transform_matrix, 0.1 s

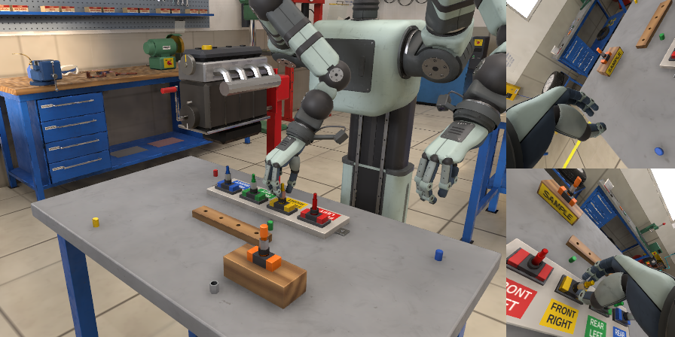R 409 26 61, 1 0 -100, 96 -27 1, 18, tips 13 24 104, 20 55 105, 5 54 105, -8 35 52. L 433 349 152, -1 0 -100, -97 26 1, 22, tips 12 -22 105, 20 -56 105, 5 -56 105, -9 -34 55. Base. Camera 1074 538 411, -70 -63 -34, -67 74 0
right matrix: 0.269 0.963 0.007 0.409 0.963 -0.269 0.002 0.026 0.004 0.006 -1.000 0.061; gripper: 0.018; thumb: 0.013 0.024 0.104; index: 0.020 0.055 0.105; middle: 0.005 0.054 0.105; ring: -0.008 0.035 0.052
left matrix: -0.262 -0.965 -0.007 0.433 -0.965 0.262 -0.004 0.349 0.006 0.006 -1.000 0.152; gripper: 0.022; thumb: 0.012 -0.022 0.105; index: 0.020 -0.056 0.105; middle: 0.005 -0.056 0.105; ring: -0.009 -0.034 0.055
base: 0.000 0.000 0.000

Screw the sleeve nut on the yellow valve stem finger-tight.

right matrix: 0.252 0.968 0.006 0.409 0.968 -0.252 0.002 0.026 0.003 0.005 -1.000 0.062; thumb: 0.012 0.024 0.104; middle: 0.005 0.055 0.105; ring: -0.008 0.034 0.055
left matrix: -0.262 -0.965 -0.007 0.433 -0.965 0.262 -0.002 0.349 0.004 0.006 -1.000 0.152; gripper: 0.021; thumb: 0.013 -0.022 0.105; middle: 0.005 -0.055 0.105
